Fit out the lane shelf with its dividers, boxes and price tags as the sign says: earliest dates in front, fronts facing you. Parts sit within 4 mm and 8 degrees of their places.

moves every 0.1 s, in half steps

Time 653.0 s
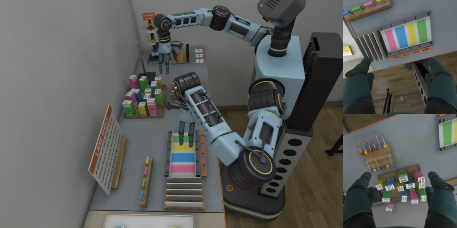C544 R478642491500600500467500406112t519434631i519566631m481566631r481434631e548600519 L501651381500600500533500594112t519566631i519434631m481434631r481566631e537620318

R504498501 L503498500
R503494503 L502492501
R503480503e498482496 L503480503e499480502
R502460501e498466496 L503460503e499462502
R504442501e498448496 L504444501e499446502
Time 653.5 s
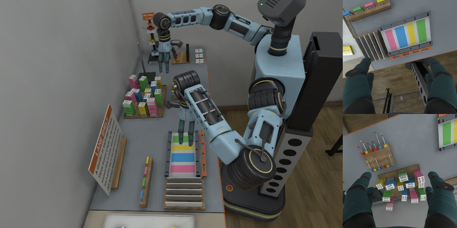C544 R478639491500600500467500406112t519434631i519566631m481566631r481434631e548597519 L501649381500600500533500594112t519566631i519434631m481434631r481566631e537618318

R504434501e498442496 L504434501e499438502
R504436501e498442496 L503436500e499436502
R504448501e498446499 L503446500e500442500
R503466500e499460502 L502466501e500458500
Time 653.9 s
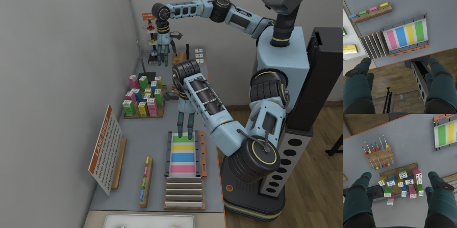C544 R478629491500600500467500406112t519434631i519566631m481566631r481434631e548588519 L501639381500600500533500594112t519566631i519434631m481434631r481566631e537608318

hold
hold
R503498503
R503498503
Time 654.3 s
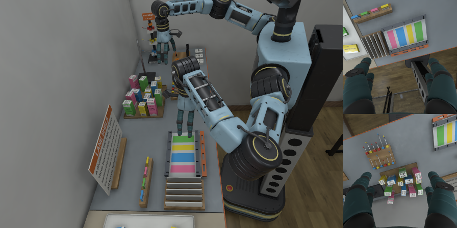C544 R478627491500600500467500406112t519434631i519566631m481566631r481434631e548585519 L501637381500600500533500594112t519566631i519434631m481434631r481566631e537606318

L504496501
hold
hold
B502500505
B505500515
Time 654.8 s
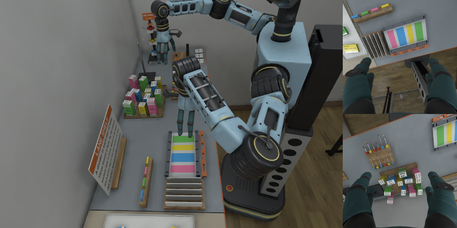C544 R478627490500600500467500405112t519434631i519566631m481566631r481434631e548585519 L501637381500600500533500594112t519566631i519434631m481434631r481566631e537606318

B510500529
B514500542
B518500553
B522501562
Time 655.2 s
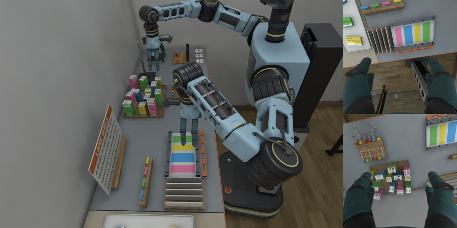C544 R464627475500600500481500402112t519434631i519566631m481566631r481434631e533585514 L502637370500600500520500598112t519566631i519434631m481434631r481566631e545605313

B524501569
B526501574
B526501577
B527501578
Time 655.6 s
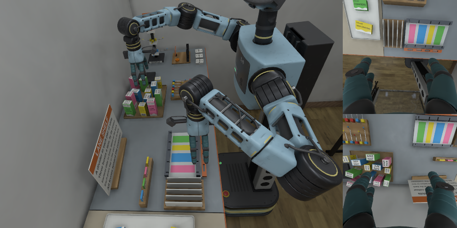C544 R449627450500600500500500400112t519434631i519566631m481566631r481434631e506585500 L506637354500600500501500600112t519566631i519434631m481434631r481566631e561606306

B526501576
B525501572
B522501565
B519501556
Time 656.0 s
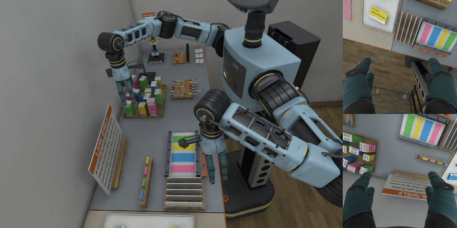C544 R437627417500600500523500403112t519434631i519566631m481566631r481434631e483585481 L515637336500600501477500597112t519566631i519434631m481434631r481566631e578606303

B515500545
B512500534
B507500521
hold
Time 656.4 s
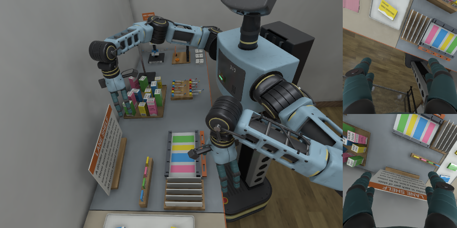C544 R435627403500600500531500405112t519434631i519566631m481566631r481434631e474585469 L520637330500600500469500595112t519566631i519434631m481434631r481566631e587606302

hold
hold
hold
hold
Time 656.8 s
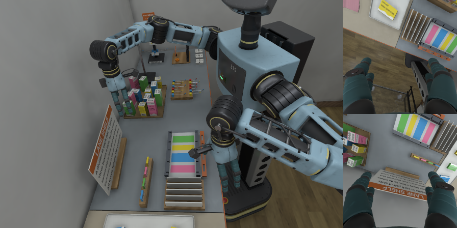C544 R436627404500600500531500405112t519434631i519566631m481566631r481434631e474585469 L520637331500600500469500595112t519566631i519434631m481434631r481566631e587606303

hold
L500500503
L493500505499504504500
L479502506497510510500
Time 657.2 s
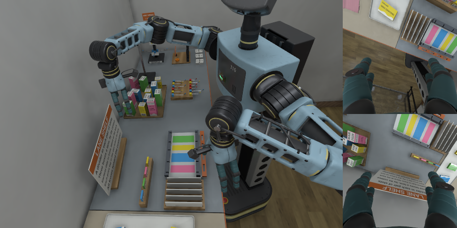C544 R435627404500600500531500405112t519434631i519566631m481566631r481434631e474585469 L519637331499600500470500595112t519566631i519434631m481434631r481566631e587605302

L461506506494518519500
L441510507491528529500
L420510510487538539500
L402508516481550547500
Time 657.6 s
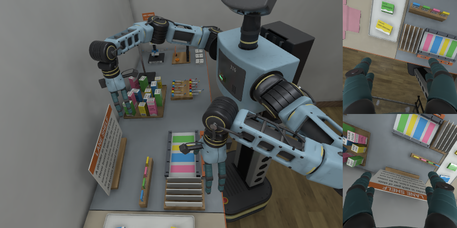C544 R435627404500600500531500405112t519434631i519566631m481566631r481434631e474585469 L509639331484599497485501599112t519566631i519434631m481434631r481566631e585604302

L387502524476564556500
L372494535468578562500
L364482552461594570500
L363470574451608576500e472478499
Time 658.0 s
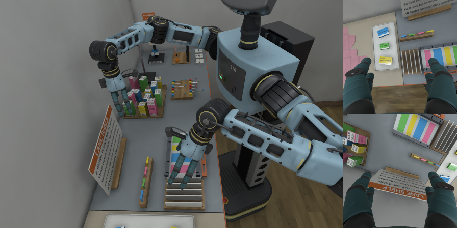C544 R435627404500600500531500405112t519434631i519566631m481566631r481434631e474585469 L488638336451587495524519595112t519566631i519434631m481434631r481566631e581600302

L369458601440624583500e470476501
L379446620422638591500e466478503
L391440618394646596500
L408442589363642599500
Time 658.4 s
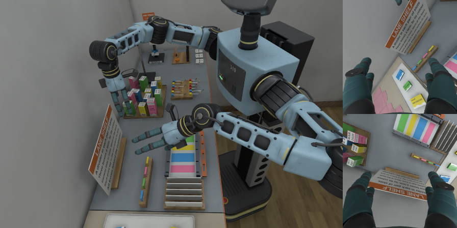C544 R435627404500600500531500405112t519434631i519566631m481566631r481434631e474585469 L469631351421561509556565552112t519566631i519434631m481434631r481566631e575596303

L419450552337626598500e467510498
L431464525316610598500e471516497
L443480512303598597500e471520497
L457500513293590597500e470524498
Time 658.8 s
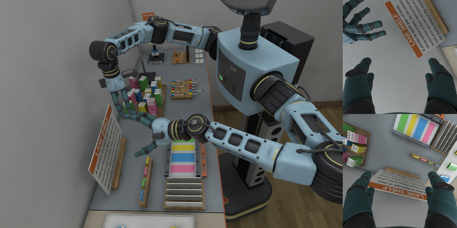C544 R435627404500600500531500405112t519434631i519566631m481566631r481434631e474585469 L455623358408527527503576435112t519566631i519434631m481434631r481566631e571597302

L472524523288588597500e470524498
L489546546287594602500
L516562582295612601500
L553576622314634594500
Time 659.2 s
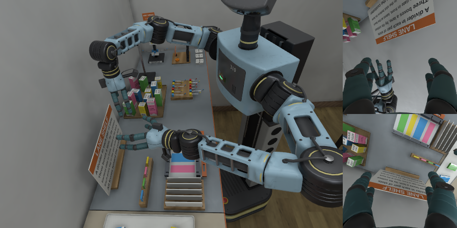C544 R435627404500600500531500405112t519434631i519566631m481566631r481434631e474585469 L454629366416521551445463425112t519566631i519434631m481434631r481566631e566601302

L589586636340648573500
L613596618362648550500e443496512
L619604573376640531500e444492513
L610606523384626519500e446494514
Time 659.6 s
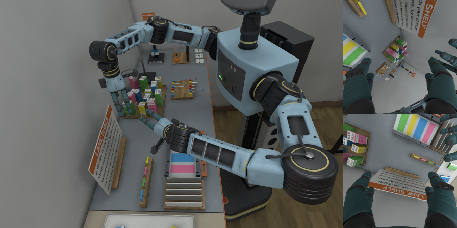C544 R435627404500600500531500405112t519434631i519566631m481566631r481434631e474585469 L471646384460554574442422525112t519566631i519434631m481434631r481566631e558600303

L592598476389612510500e447492515
L571584442394598507500e448494518
L551566419401584502500e450496518
L533546410409570501500e456496518
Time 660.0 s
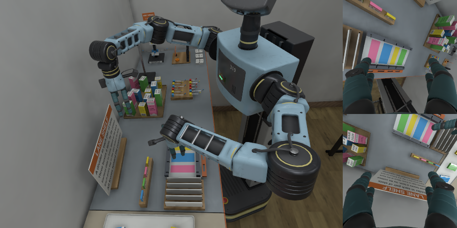C544 R435627404500600500531500405112t519434631i519566631m481566631r481434631e474585469 L483660375491588546476453585112t519566631i519434631m481434631r481566631e551599306

L519526411419558499500e459496517
L511512417430546498500e466496515
L505500430442534497500e469496515
L501496446454524498500e478496510
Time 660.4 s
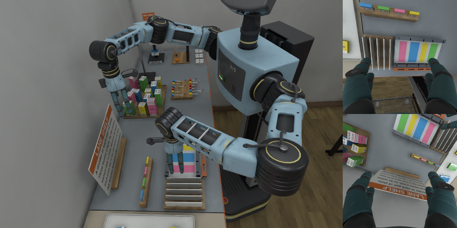C544 R435627404500600500531500405112t519434631i519566631m481566631r481434631e474585469 L485663361499599512500488599112t519566631i519434631m481434631r481566631e546599308

L501492462467516498500e481498510
L500494479480508499500
hold
hold
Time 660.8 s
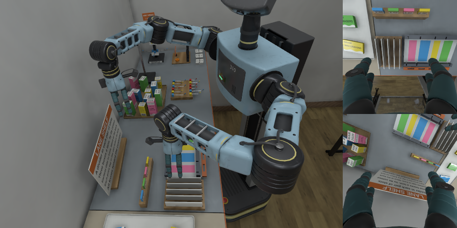C544 R435627404500600500531500405112t519434631i519566631m481566631r481434631e474585469 L485662357500600501505499600112t519566631i519434631m481434631r481566631e544599309

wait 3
L503498503
L505498504
L505496504
hold
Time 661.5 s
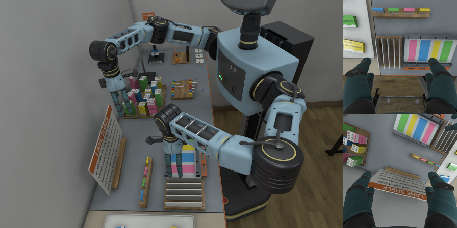C544 R435627404500600500531500405112t519434631i519566631m481566631r481434631e474585469 L485662357500600500505500600112t519566631i519434631m481434631r481566631e544599309

hold
hold
R502502513500496500500t500504500i500496500m500496500r500504500 L502510501t500495500i500505500m500505500r500495500
R501506527500492500500t500512500i500488500m500488500r500512500 L502522501t500488500i500512500m500512500r500488500
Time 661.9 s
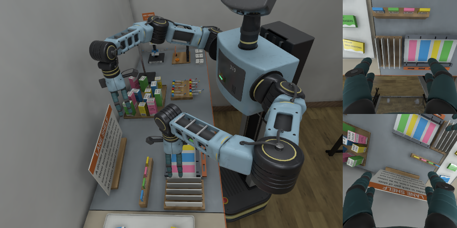C544 R435627405500600500532500405111t519437631i519564631m481564631r481436631e474585469 L485663357500600500505500600111t519563631i519436631m481436631r481564631e544599309

R500514550500486500500t500512500 L502544501t500488500i500512500m500512500r500488500
R499522572500480500500t500511500i500489500m500489500r500511500 L502562504t500489500i500511500m500511500r500489500
R497528590500474500500t500511500i500490500m500490500r500510500 L502578504t500489500i500511500m500511500r500489500
R496530600500470500500t500511500i500489500m500489500r500511500 L502586504500502500500t500489500i500511500m500511500r500489500
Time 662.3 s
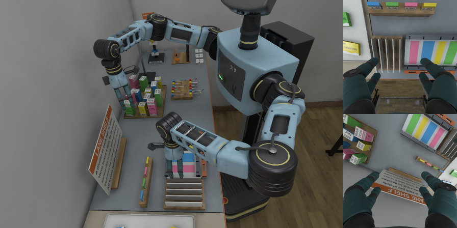C544 R435631415500600500542500409082t519452632i519550632m481550632r481450632e472586480 L485673357500600500505500600081t519548631i519450631m481450631r481549631e543602309

R497532605500468500500t500511500i500489500m500489500r500511500 L503590503t500489500i500511500m500511500r500489500
R497532605500468500500t500511500i500490500m500490500r500510500 L502590501499502502500t500489500i500511500m500511500r500489500
R497532605501468498500t500511500i500489500m500489500r500511500 L503588500t500489500i500511500m500511500r500489500
R497532605501468498500t500511500i500489500m500489500r500511500 L503580500t500488500i500511500m500511500r500489500
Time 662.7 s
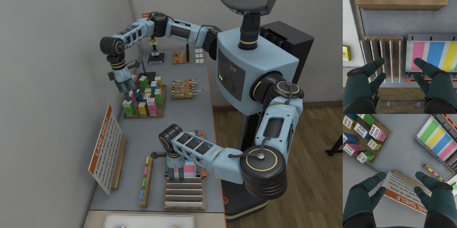C544 R434636432499600500558500418056t519466632i519538632m481538632r481462632e473589496 L485687357500600500506500600055t519534631i519463632m481463632r481537632e540608309

R497532605501468498500t500505499i500490499m500490499r500510499 L503564500t500488500i500512500m500512500r500488500e484520510
R498532604501468498500t500504499i500495499m500495499r500505499 L503544500t500487500i500512500m500512500r500488500
R498532604500468500500 L502524501t500487500i500513500m500513500r500487500
R498532604500468500500t500507499i500491499m500491499r500509499 L503512503500500500500t500489499i500513499m500513499r500487499
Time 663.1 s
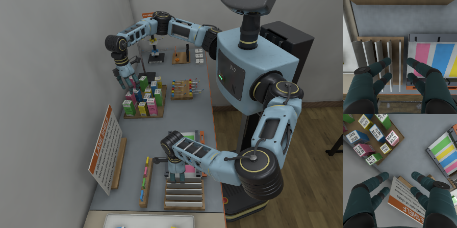C544 R433641448500600500571500430044t519471631i519531631m481531631r481469631e476593510 L485694357500600500506500600026t519519632i519477632m481477632r481523632e538610310

R498532604500468500500t500500501i500499500m500499500r500501500 Li500512499m500512499r500488499
R497532602501470498500t500506499i500490498m500490498r500510498 Li500506500m500506500r500494500
R496532600501470498500t500497501i500502501m500502501r500498501 Lt500499500i500501500m500501500r500499500
R496530594502472501500 L501498498t500493498i500509497m500509497r500491497
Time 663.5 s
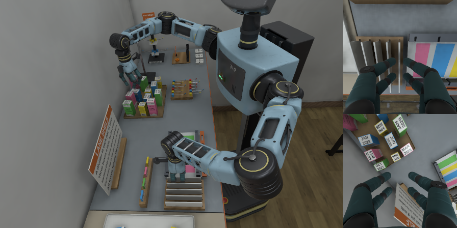C544 R432647464500600499582499443036t519474631i519526630m481526630r481474630e481598521 L485695357500600500506500600013t519514631i519484631m481484631r481516631e538611310

R499524575502476501500 Lt500500501i500501500m500501500r500499500
R500516555502482501500i500502500m500502500r500498500 Lt500495498i500510496m500510496r500490496
R501508533 Lt500503501i500498501m500498501r500502501
hold
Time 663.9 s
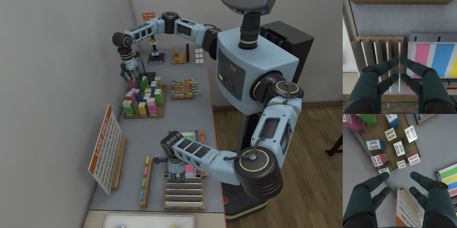C544 R431649473500600500587500451042t519471631i519529631m481529631r481471631e486601527 L485695357500600500506500600005t519511630i519490629m481490629r481510629e538611310

hold
hold
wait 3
R506498500
L503500497
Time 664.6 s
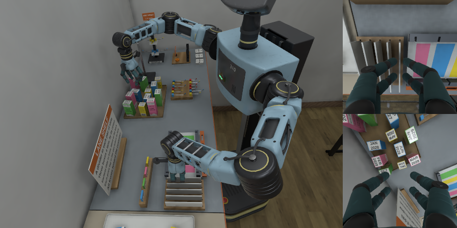C544 R431650473500600500587500451042t519471631i519529631m481529631r481471631e486601527 L485695357500600500506500600010t519513631i519487631m481487631r481513631e538611310

hold
hold
hold
hold
L502506501
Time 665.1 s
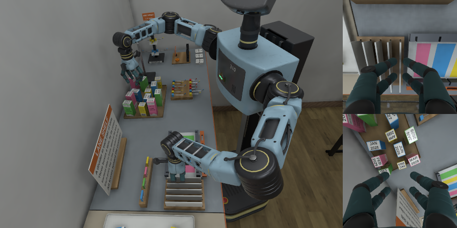C544 R432649473500600500587500451042t519471631i519529631m481529631r481471631e486601528 L485695357500600500506500600010t519513631i519487631m481487631r481513631e538611310

L503512503
L503520503
L503524503t500495500i500504500m500504500r500496500
L502522501
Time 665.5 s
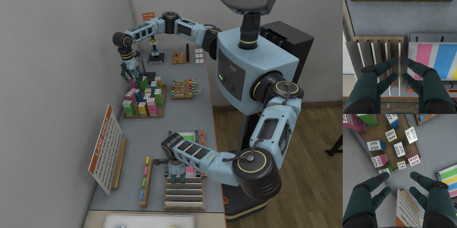C544 R432649474500600500587500451042t519471631i519529631m481529631r481471631e486601528 L485698357500600500506500600007t519511631i519488631m481488631r481512631e537612311

L503516500t500495500i500504500m500504500r500496500
Lt500495500i500504500m500504500r500496500
Lt500497500i500504500m500504500r500496500
Lt500501500i500499500m500499500r500495500
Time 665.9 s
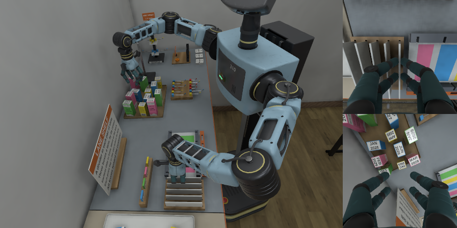C544 R432649474500600500587500451042t519471631i519529631m481529631r481471631e486601528 L485699357500600500506500600001t519508632i519491631m481491631r481508631e537613311

Lt500495498i500508497m500508497r500493497
R501498498 Lt500485492i500522488m500522488r500480488
Lt500477486i500534477m500534477r500469478
L501500498t500476485i500535474m500535474r500467475
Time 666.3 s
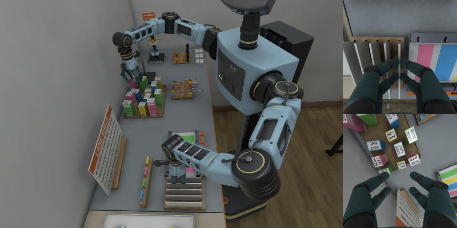C544 R431649473500600500587500451042t519471631i519529631m481529631r481471631e486601527 L485700357500600500506500600000t519506630i519492631m481492631r481506630e537613311

hold
hold
L503494500
L503484500
L503464503
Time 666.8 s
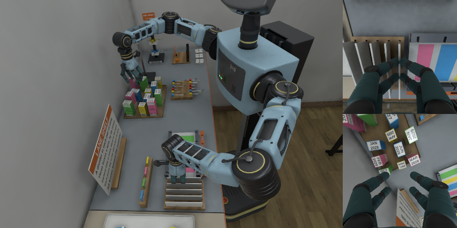C544 R431649473500600500587500451042t519471631i519529631m481529631r481471631e486601527 L485699357500600500506500600000t519506630i519492630m481493630r481506630e537613311

L502446510
L502432528
L503430552
L502442584
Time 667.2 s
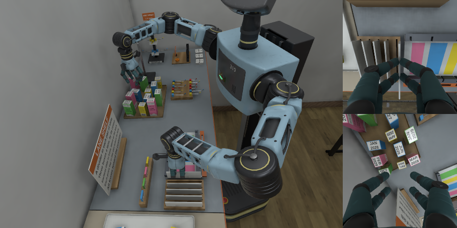C544 R431649473500600500587500451042t519471631i519529631m481529631r481471631e486601527 L485690360500600500506500600000t519506630i519492630m481493630r481506630e537609311

L504462609
L504480627e424490558
L504490637
L505496641t500478486m500530477
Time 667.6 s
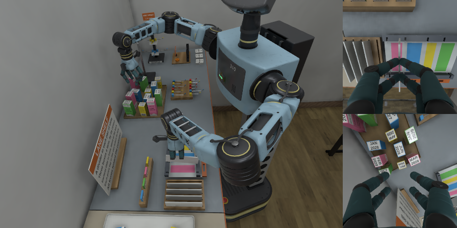C544 R431649473500600500587500451042t519471631i519529631m481529631r481471631e486600527 L485685379500600499506501600000t519506630i519492630m481496629r481503629e526607319

L507498643
L507500643
L505500641
L505500641
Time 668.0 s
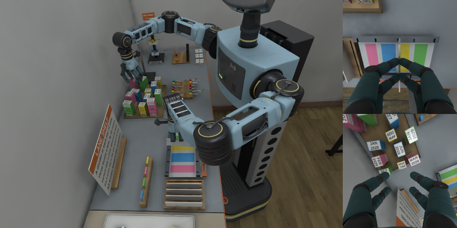C544 R431649474500600500587500451042t519471631i519529631m481529631r481471631e486600528 L485685399501600499506501600000t519505630i519492630m481495629r481504629e514609334

L506504634
L506514613
L505526586
L504532554e485514551
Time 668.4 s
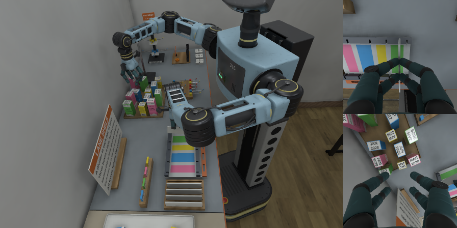C544 R431649474500600500587500451042t519471631i519529631m481529631r481471631e486600527 L486687421501600499506501600000t519505630i519492630m481495629r481504629e507612350

L503532527e492512530
L502522510
Li500530477r500471478
Lt500483490i500528480m500527481r500474481
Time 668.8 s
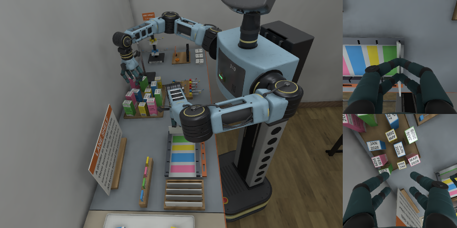C544 R432649474500600500587500451042t519471631i519529631m481529631r481471631e486601527 L486690425500600500506500600000t519503628i519495629m481495629r481504629e506613354

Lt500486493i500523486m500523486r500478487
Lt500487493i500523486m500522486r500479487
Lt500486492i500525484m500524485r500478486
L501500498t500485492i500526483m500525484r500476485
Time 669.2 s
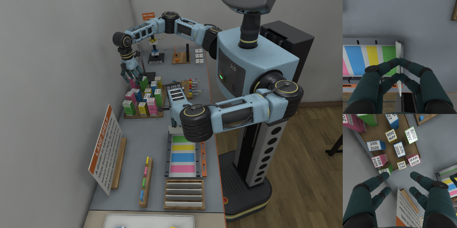C544 R431649474500600500587500451042t519471631i519529631m481529631r481471631e486601527 L486690425500600500506500600000t519503629i519494630m481494630r481504629e506613354

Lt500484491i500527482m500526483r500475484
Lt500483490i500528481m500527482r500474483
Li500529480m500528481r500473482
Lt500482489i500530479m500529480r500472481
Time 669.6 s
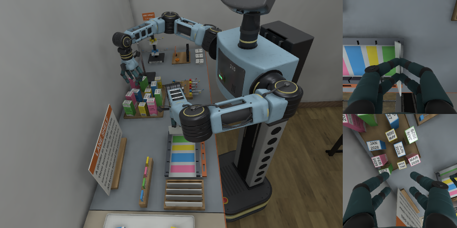C544 R431649473500600500587500451042t519471631i519529631m481529631r481471631e486601527 L486690425500600500506500600000t519503629i519494630m481495630r481504629e506613355

Lt500483490i500529480m500528481r500473481
Lt500491494i500519488m500518489r500484489
Lt500505500i500501498m500500498r500501499
Lt500513502i500490501m500490501r500511502
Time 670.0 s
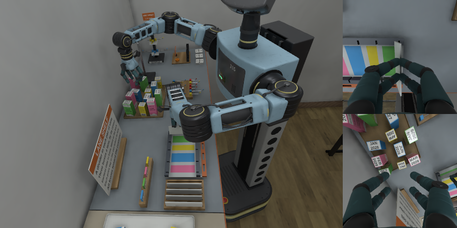C544 R431649474500600500587500451042t519471631i519529631m481529631r481471631e486601527 L486690425500600500506500600000t519504629i519494630m481494629r481505629e506613355

Li500489502m500489502r500511502
Li500491502
L503500497i500496501m500496501
L504506495t500500501i500499500r500501500
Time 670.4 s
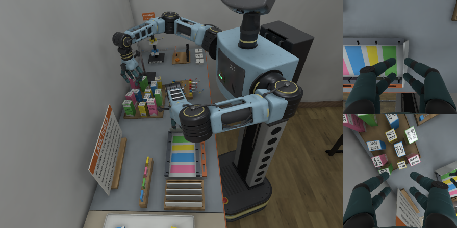C544 R431649474500600500587500451042t519471631i519529631m481529631r481471631e486601527 L486690425500600500506500600015t519516631i519485631m481485631r481515631e506613355

L504510493t500497500i500504500m500504500r500497500
L504512493t500496500
L504510493t500495500i500505500m500504500r500496500
Lt500495500i500505500m500505500r500496500
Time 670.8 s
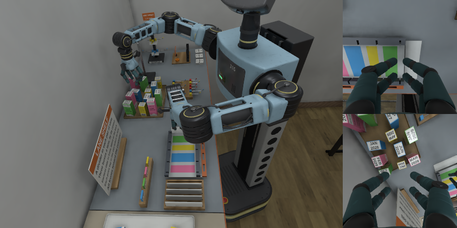C544 R431649474500600500587500451042t519471631i519529631m481529631r481471631e486601527 L486692424500600499506500600009t519513631i519488631m481488631r481513631e506614354

L502502494t500495500i500505500m500505500r500496500
Lt500495500i500505500m500505500r500496500
Lt500495500i500505500m500505500r500496500
L501498496t500496500i500504500m500504500r500496500
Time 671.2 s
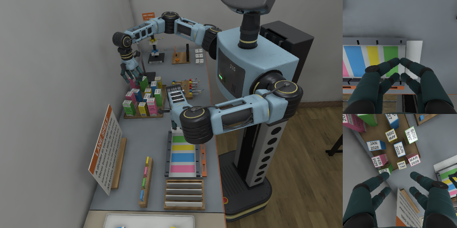C544 R431649474500600500587500451042t519471631i519529631m481529631r481471631e486601527 L486692424500600500506500600000t519507631i519492631m481492631r481509631e506614354

Lr500496500
Lt500496498i500506497m500505498r500495498
L503500497t500495498i500508497m500506497r500494498
hold
Lr500495498
Lm500506498
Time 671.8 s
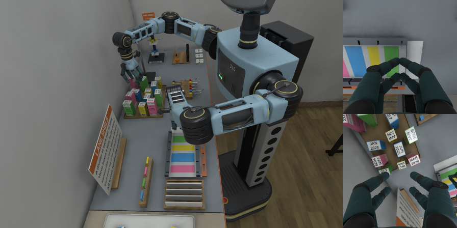C544 R431649474500600500587500451042t519471631i519529631m481529631r481471631e486601527 L486692423500600500506500600000t519506632i519494632m481494631r481507631e506614353

Lt500496498i500507497
L505500504m500505498
L510506513i500506497r500496498
L516516527
L523528544t500497498
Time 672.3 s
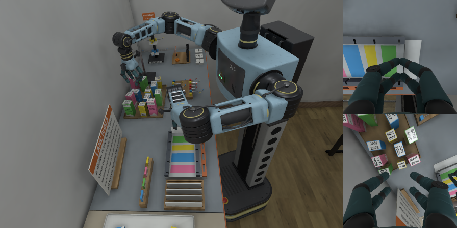C544 R431649473500600500587500451042t519471631i519529631m481529631r481471631e486601527 L487693425500600500506500600000t519506631i519493632m481495631r481507631e506615355

L528540556
L528550553
L523556544
L516554527
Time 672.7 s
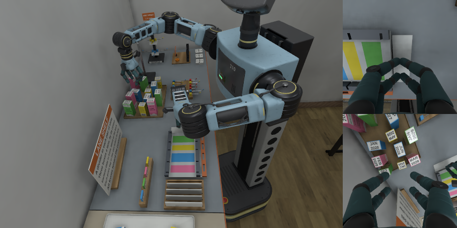C544 R431649474500600500587500451042t519471631i519529631m481529631r481471631e486601527 L491702434501600499506501600000t519506631i519494631m481495631r481507631e505619363

L513548516i500505498
L508534507t500497499r500496498
L506524502m500504498
hold
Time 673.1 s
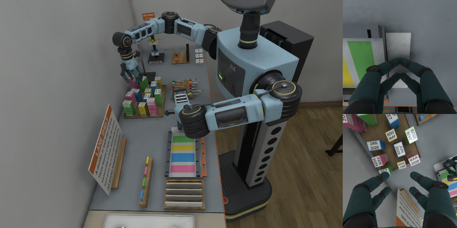C544 R431649473500600500587500451042t519471631i519529631m481529631r481471631e486601527 L492708435501600499506501600000t519506631i519494631m481495631r481507631e506623366

hold
Li500504498
Lt500497498i500504497
Lt500498498
hold
L501500498t500498499i500504498
L501502498r500497498
